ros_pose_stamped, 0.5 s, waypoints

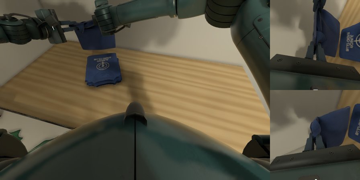R 648 149 281, 89 30 -33, -32 -7 -94, 7. L 614 280 269, 85 -46 -27, -33 -6 -94, 9. Base. Head 0 54. Camera 102 0 479, 58 0 -81, 0 -100 0
right_pose: {position: {x: 0.6484, y: 0.1490, z: 0.2809}, orientation: {x: -0.653, y: 0.488, z: -0.328, w: 0.477}}
right_gripper: {position: 0.0074}
left_pose: {position: {x: 0.6135, y: 0.2795, z: 0.2693}, orientation: {x: -0.480, y: 0.637, z: -0.549, w: 0.252}}
left_gripper: {position: 0.0092}
base: {forward: 0.0000, left: 0.0000, turn_left: 0.000}
head: {pan: 0.001, tilt: 0.950}

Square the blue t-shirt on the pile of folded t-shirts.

right_pose: {position: {x: 0.6742, y: 0.1561, z: 0.2874}, orientation: {x: -0.653, y: 0.487, z: -0.329, w: 0.478}}
right_gripper: {position: 0.0000}
left_pose: {position: {x: 0.6415, y: 0.2868, z: 0.2748}, orientation: {x: -0.479, y: 0.636, z: -0.549, w: 0.253}}
left_gripper: {position: 0.0044}
base: {forward: 0.0002, left: 0.0001, turn_left: 0.000}
